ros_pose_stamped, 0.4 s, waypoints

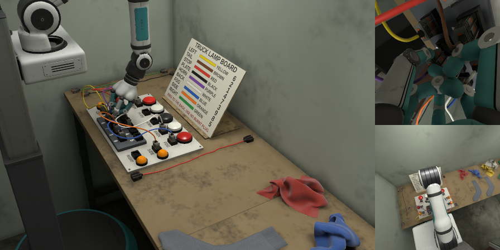R 272 3 89, -51 5 -86, 5 -100 -9, 15, tips 0 -22 151, 25 -10 108, -5 -5 133, -6 17 143, 20 6 93. Base. Camera -132 -1307 894, 42 73 -54, 87 -49 1
pose: {position: {x: 0.2718, y: 0.0034, z: 0.0892}, orientation: {x: -0.963, y: -0.034, z: 0.266, w: 0.036}}
gripper: {position: 0.0148}
thumb: {thumb_x: 0.0000, thumb_y: -0.0216, thumb_z: 0.1510}
index: {index_x: 0.0252, index_y: -0.0096, index_z: 0.1081}
middle: {middle_x: -0.0046, middle_y: -0.0051, middle_z: 0.1326}
ring: {ring_x: -0.0063, ring_y: 0.0165, ring_z: 0.1433}
little: {little_x: 0.0199, little_y: 0.0063, little_z: 0.0929}
base: {forward: 0.0000, left: 0.0000, turn_left: 0.000}

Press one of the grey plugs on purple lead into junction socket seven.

pose: {position: {x: 0.2718, y: 0.0034, z: 0.0892}, orientation: {x: -0.962, y: -0.034, z: 0.267, w: 0.037}}
gripper: {position: 0.0002}
thumb: {thumb_x: 0.0000, thumb_y: -0.0004, thumb_z: 0.1400}
middle: {middle_x: -0.0042, middle_y: -0.0055, middle_z: 0.1336}
ring: {ring_x: -0.0013, ring_y: -0.0035, ring_z: 0.1314}
little: {little_x: 0.0193, little_y: 0.0066, little_z: 0.0938}
base: {forward: 0.0001, left: 0.0001, turn_left: 0.000}
